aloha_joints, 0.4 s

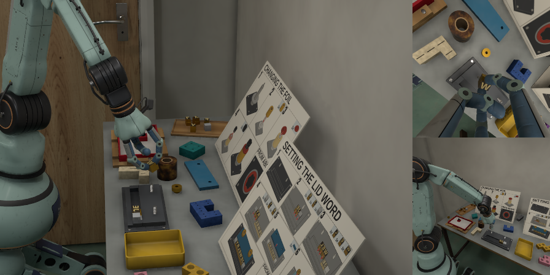R joints 51 -6 128 39 43 -8, 290 -240 107, 36 1 -93, 34 -93 12, 25, tips 0 28 102, 15 7 146, -14 9 146. Torso joints 136. Base. Camera 182 -1805 901, 15 89 -42, 99 -16 1
[0.894, -0.108, 2.240, 0.675, 0.754, -0.134, 0.18, 0.000, 0.028, 0.102, 0.015, 0.007, 0.146, -0.014, 0.009, 0.146, 0.136, 0.000, 0.000, 0.000]

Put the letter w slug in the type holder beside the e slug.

[1.119, 0.018, 2.220, 0.819, 0.794, -0.207, 0.07, 0.000, 0.028, 0.101, 0.001, 0.005, 0.140, -0.002, 0.009, 0.141, 0.136, 0.000, 0.000, 0.000]
